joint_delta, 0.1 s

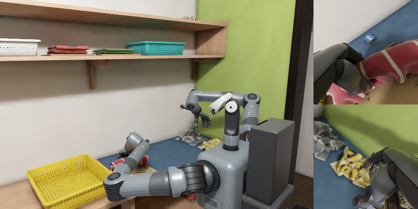R joints 144 87 -129 101 -92 110 -66, 471 -371 204, 0 -6 -100, -4 -100 6, 70, tips 17 4 123, 27 90 124, 6 90 125, -16 90 121. L joints 61 56 -56 110 48 -72 65, 644 105 49, 5 -8 -100, -100 6 -5, 15, tips 16 -32 123, 25 -64 124, 6 -63 124, -14 -64 120. Torso joints 467. Base. Camera -389 834 663, 72 -67 -20, -69 -73 -2

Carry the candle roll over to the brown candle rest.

R500500500500500500500499t500500500i500500500m500500499r500500500 L473514493539426516539485t501489497i499506498m500503499r500500500 B500500500
